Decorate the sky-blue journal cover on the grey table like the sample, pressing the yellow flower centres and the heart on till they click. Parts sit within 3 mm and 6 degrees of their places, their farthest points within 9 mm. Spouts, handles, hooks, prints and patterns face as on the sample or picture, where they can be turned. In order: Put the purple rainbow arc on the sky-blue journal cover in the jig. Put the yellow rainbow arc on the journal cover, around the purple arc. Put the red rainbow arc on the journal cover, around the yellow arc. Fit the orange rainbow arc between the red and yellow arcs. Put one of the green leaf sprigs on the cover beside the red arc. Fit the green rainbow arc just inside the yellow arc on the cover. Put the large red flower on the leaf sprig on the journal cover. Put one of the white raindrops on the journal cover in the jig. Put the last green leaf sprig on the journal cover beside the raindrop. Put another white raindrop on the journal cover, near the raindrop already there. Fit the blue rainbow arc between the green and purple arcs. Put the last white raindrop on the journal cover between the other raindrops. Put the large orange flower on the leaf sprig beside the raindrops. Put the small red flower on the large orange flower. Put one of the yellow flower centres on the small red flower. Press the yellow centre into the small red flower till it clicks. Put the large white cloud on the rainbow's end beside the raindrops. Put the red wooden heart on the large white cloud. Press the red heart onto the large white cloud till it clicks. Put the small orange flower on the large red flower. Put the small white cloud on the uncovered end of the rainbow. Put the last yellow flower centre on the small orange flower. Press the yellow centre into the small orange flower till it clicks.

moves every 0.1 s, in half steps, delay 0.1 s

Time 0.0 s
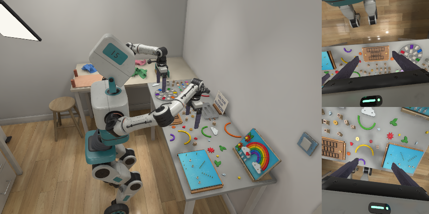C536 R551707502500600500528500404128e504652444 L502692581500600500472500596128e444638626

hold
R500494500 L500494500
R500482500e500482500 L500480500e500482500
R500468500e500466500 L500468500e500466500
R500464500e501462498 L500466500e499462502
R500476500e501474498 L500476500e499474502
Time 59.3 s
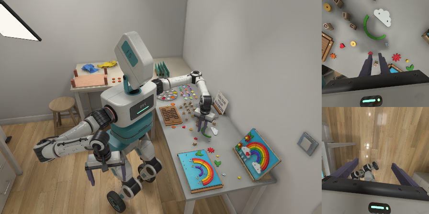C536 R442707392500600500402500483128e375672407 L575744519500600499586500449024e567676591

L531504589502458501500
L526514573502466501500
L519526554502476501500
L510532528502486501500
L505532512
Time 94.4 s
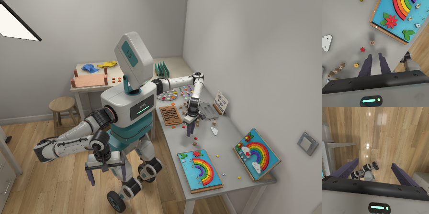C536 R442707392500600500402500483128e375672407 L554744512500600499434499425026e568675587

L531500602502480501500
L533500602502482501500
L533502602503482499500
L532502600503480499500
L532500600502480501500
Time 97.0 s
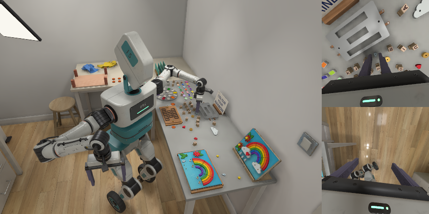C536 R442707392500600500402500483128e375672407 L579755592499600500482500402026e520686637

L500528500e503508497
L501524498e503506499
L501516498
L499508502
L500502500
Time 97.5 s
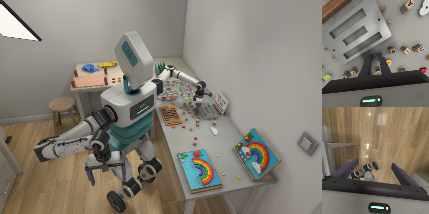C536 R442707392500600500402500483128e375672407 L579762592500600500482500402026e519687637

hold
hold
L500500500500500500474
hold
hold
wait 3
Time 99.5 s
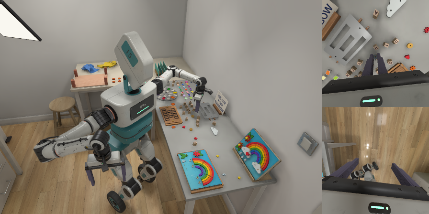C536 R442707392500600500402500483128e375672407 L575745577501600500455500411014e527686634

L473498397499554502500
L473500397497554501500
L473500399497556501500
L473500397498556499500
L473500397500554500500
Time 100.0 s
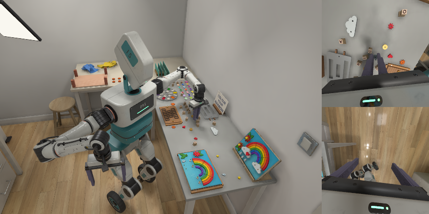C536 R442707392500600500402500483128e375672407 L568744549500600500416500446014e547681621

L473500397500554500500
L473500397497556501500e558480407
L473500399497556501500
L473498399498554499500
L473500397498554499500
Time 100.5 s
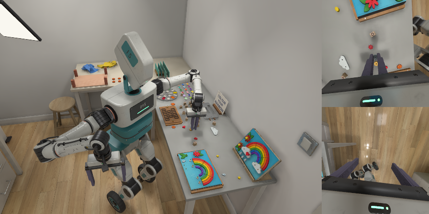C536 R442707392500600500402500483128e375672407 L560744521500600501400500496014e565676595

L475500398498554499500
L475500398498556499500
L473500397498556499500
L473500397497554501500e500492393
L473500399498554499500
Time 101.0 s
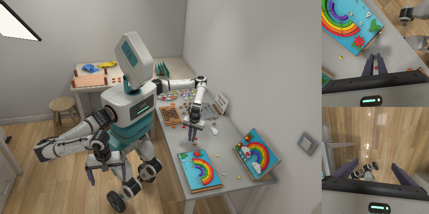C536 R442707392500600500402500483128e375672407 L553744493500600501412500547014e572675565

L474498400498556499500
L473500399500556500500
L473500399498554499500
L474500400498554499500
L477502407498550499500
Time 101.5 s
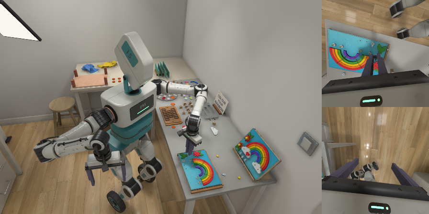C536 R442707392500600500402500483128e375672407 L545744465500600501447499585014e567674536

L481510425498540499500
L487516446498530499500
L494520471498516499500
L499522489498506499500
L501520498
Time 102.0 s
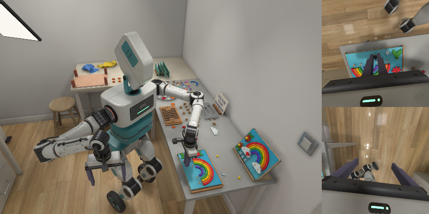C536 R441707392500600500402500483128e375672407 L541747447500600501478499598014e558677520

L500514500
L500508500
L502504501
hold
hold
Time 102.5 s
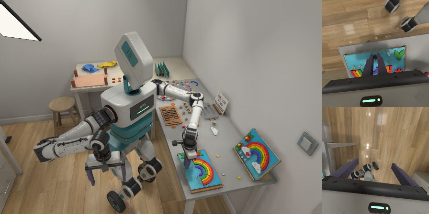C536 R442707392500600500402500483128e375672407 L541750447500600500479500598014e558679520

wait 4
L500504500
L500508500
L500514500
L500518500
L500520500
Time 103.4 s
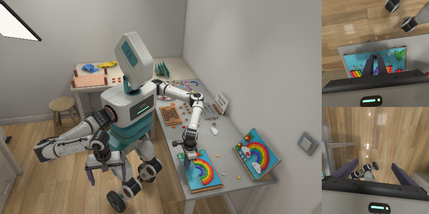C536 R442707392500600500402500483128e375672407 L541752447500600500479500598014e558680520

L500516500
L500510500
L500506500500502500510
L500504500500502500506
L500502500500500500500
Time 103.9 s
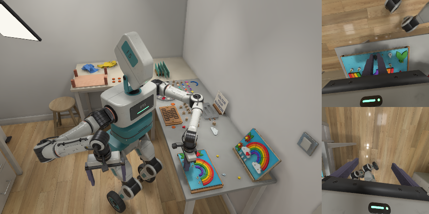C536 R442707392500600500402500483128e375672407 L541755447500600500479500598014e558681519

hold
hold
hold
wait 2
L500494500
L500488500
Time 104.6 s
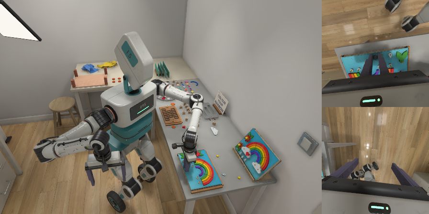C536 R442707392500600500402500483128e375672407 L541756447500600500479500598020e558682519

L500476500
L500464500
L500456500
L500458500
L500472500
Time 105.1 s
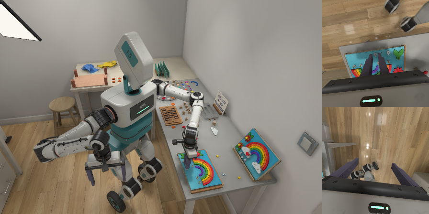C536 R442707392500600500402500483128e375672407 L541747447500600500479500598020e558678520

L500484500
hold
hold
hold
B500500497
B500500489
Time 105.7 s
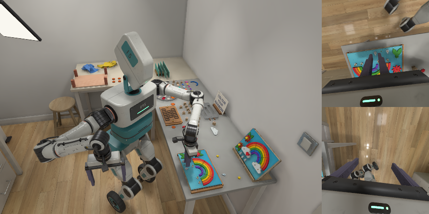C536 R442707392500600500402500483128e375672407 L541744447500600500479500598020e558676520

B500500476
R498500499 L499500497 B500500463
B500500451
R498500499 L498500499 B500500442
R497500501 L498500499 B500500435
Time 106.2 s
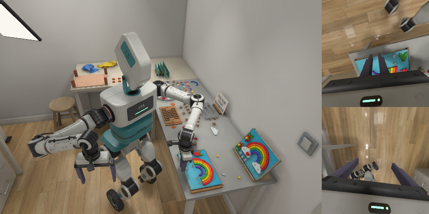C536 R427707394500600500400500493128e363672415 L532744437500600500490500599020e557676508

B500500429
B500500425
R498500499 B500500424
B500500426
R500500500 B500500430
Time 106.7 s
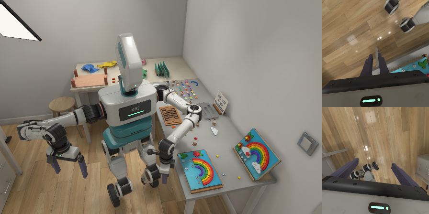C536 R392707404500600500402500520128e336672442 L505744417500600500517500599020e547676478

B500500435
B500500443
B500500452
B500500463
R503500499 L502500501 B500500475
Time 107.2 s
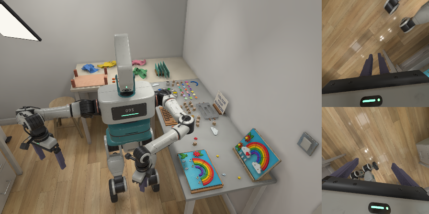C536 R365707420500600500410500543128e319672470 L478744406500600500540500592020e534676456

B500500488
R503500499 L504500501 B496500498
L502500501 B487500501
B476500501
R499498504 B465500500
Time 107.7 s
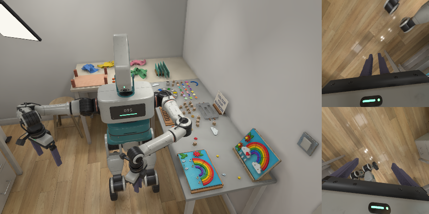C536 R360708425500600500412500547128e316672477 L472744407500600500544500590020e531676454

B455500500
B447500500
B441500500
B437500499
B435500499
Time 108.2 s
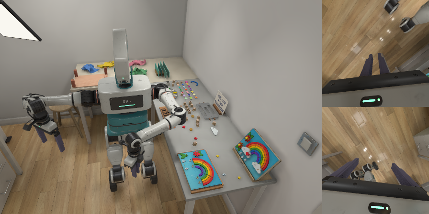C536 R355707450500600500412500547128e311672502 L467744432500600500544500590020e525676479

B435500500
B438500501
B442500500
B449500500
B457500500
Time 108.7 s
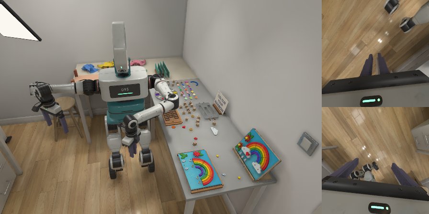C536 R348707484500600500412500547128e304672536 L460744466500600500544500590020e518676513

B467500500
B477500500
B489500500
B497500505
B501500517
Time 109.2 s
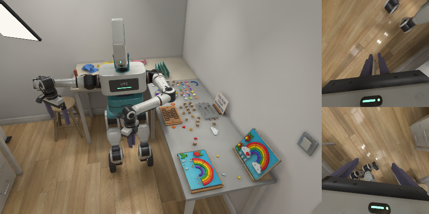C536 R344707500500600500412500547128e301672552 L456744482500600500544500590020e515676529

B501500533
R503500499 L502500501 B500500548
B499500559
R503500499 L502500501 B499500566
B500500567
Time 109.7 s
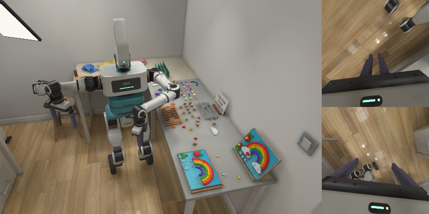C536 R359708489500600500406500534128e309672534 L473744486500600500531500595020e524676541

L502500501 B500500564
B500500557
B500500545
L498500499 B500500530
R497500501 B500500514
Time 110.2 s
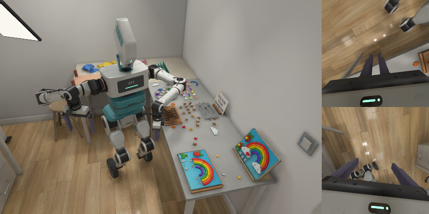C536 R387707476500600500401500512128e328671509 L498744499500600500509500600020e536676564

R496500501 L496500499
hold
hold
hold
L504500508500500500504
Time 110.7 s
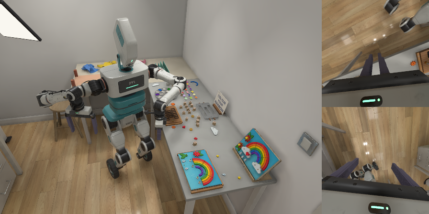C536 R390707475500600500400500510128e329672507 L500744501500600500506500600020e536676567

L509500519500498500500
L522500544500494500500
L532500571500490500500
L542500588500488500500
L544500595502488501500
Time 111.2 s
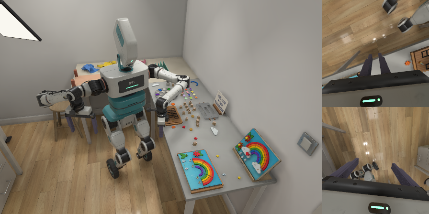C536 R390707475500600500400500510128e330672507 L504744510500600500502500600024e544676574

L544500600502488501500
L546498600502486501500
L546498600502486501500
L544500600502486501500
L544500600502488501500
